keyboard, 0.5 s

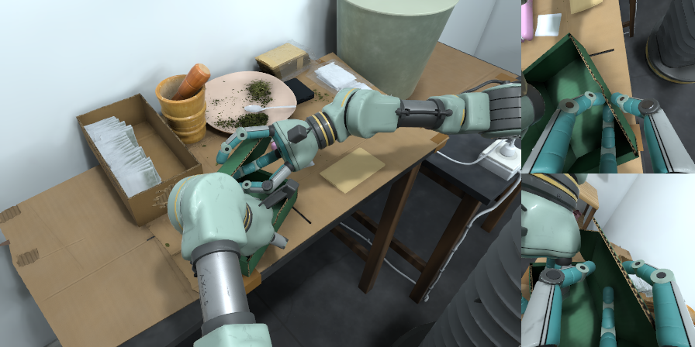R -57 479 459, -90 27 -33, -37 -10 92, 44, tips 0 -30 147, 26 15 146, -26 15 146. L -3 578 404, 30 86 43, 84 -2 -54, 10, tips 0 13 147, 11 -6 146, -12 -6 146. Base. Camera 619, -1 72 69, 100 2 0

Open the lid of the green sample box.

R> x1
